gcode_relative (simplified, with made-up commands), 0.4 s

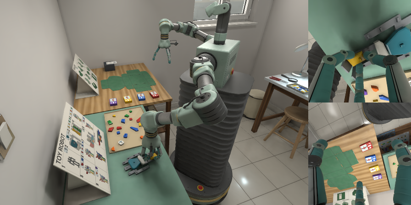R 442 -101 310, 0 0 -100, 0 100 0, 142, tips 0 -82 147, 71 41 147, -71 41 147. L 123 551 36, 1 -1 -100, 45 89 -1, 24, tips 0 18 146, 18 -11 147, -18 -11 146. Base. Camera -230 1049 748, 47 -70 -54, -83 -55 -1

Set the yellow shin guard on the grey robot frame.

T1 G91 G1 X-0.3 Y-0.2 Z0.1
T2 G91 G1 X-0.3 Y-3.0 Z-4.6 A-1.4 B1.8 C-0.5 S9.1
